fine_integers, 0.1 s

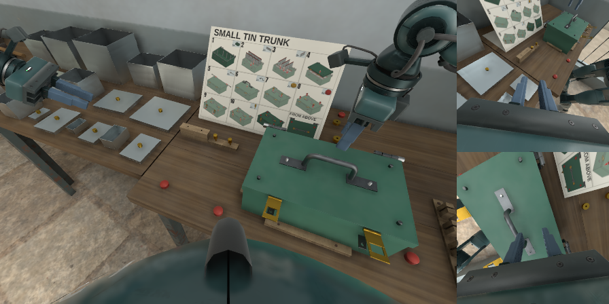R 414 -243 991, 6 5 -100, 85 -52 2, 38. L 538 351 998, 8 -82 -57, -100 -9 0, 24. Base. Head 0 48. Camera 108 0 1285, 67 0 -74, 0 -100 0
41416,-24331,99083,-27276,-15282,-1126,3782,53773,35139,99758,17293,-15742,9052,2356,0,0,0,0,8396

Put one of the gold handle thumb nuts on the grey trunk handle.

43874,-26095,97659,-28121,-13543,-1947,3782,53766,35152,99754,17267,-15743,9054,2356,-4,-2,0,11,8385
